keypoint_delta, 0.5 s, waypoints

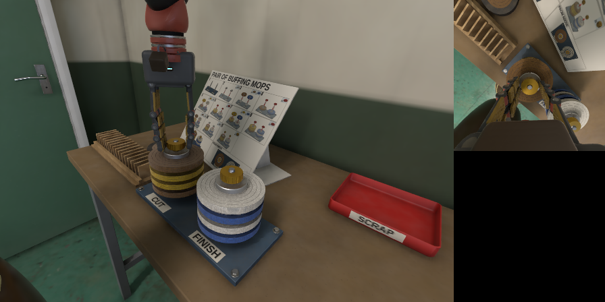R -108 188 437, 0 100 0, 100 0 7, 46. Base. Camera 344, 2 44 90, 100 -4 0

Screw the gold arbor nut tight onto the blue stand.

R500500499544500444458500559
